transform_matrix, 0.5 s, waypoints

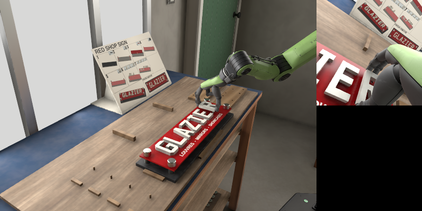R 495 -487 79, 0 0 -100, 18 -98 0, 65, tips 15 7 125, 23 86 126, 7 88 125, -10 43 56. Base. Camera 1299 126 579, -59 -67 -45, -75 66 1
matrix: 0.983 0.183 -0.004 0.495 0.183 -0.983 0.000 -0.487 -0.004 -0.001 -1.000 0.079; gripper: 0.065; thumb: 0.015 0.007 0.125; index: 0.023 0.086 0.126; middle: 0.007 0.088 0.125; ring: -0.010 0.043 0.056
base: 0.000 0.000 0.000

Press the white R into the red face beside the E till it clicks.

matrix: 0.983 0.183 0.011 0.495 0.183 -0.983 0.007 -0.487 0.012 -0.005 -1.000 0.066; gripper: 0.050; thumb: 0.016 0.029 0.123; index: 0.023 0.076 0.126; middle: 0.006 0.077 0.124
